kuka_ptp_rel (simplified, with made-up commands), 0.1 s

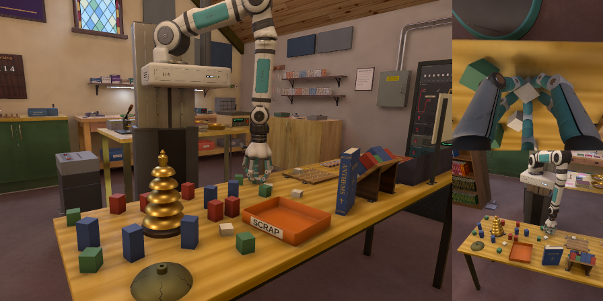R joints -51 65 117 -2 -2 4, 285 283 738, 0 0 -100, 66 75 0, 36, tips 0 -25 147, 22 -7 148, 15 22 146, -15 22 147, -23 -7 147. Torso joints 813. Camera 1189 -279 1055, -89 41 -19, 42 91 2

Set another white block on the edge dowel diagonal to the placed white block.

PTP_REL {A1 -0.16, A2 -0.77, A3 0.43, A4 0.22, A5 0.37, A6 0.44}
GRIP(2.5)
SET_thumb({thumb_x 0.0, thumb_y 10.2, thumb_z -5.4})
SET_index({index_x -12.8, index_y 3.8, index_z -8.2})
SET_middle({middle_x -7.8, middle_y -11.2, middle_z -8.0})
SET_ring({ring_x 8.4, ring_y -11.4, ring_z -8.0})
SET_little({little_x 12.7, little_y 4.1, little_z -7.8})
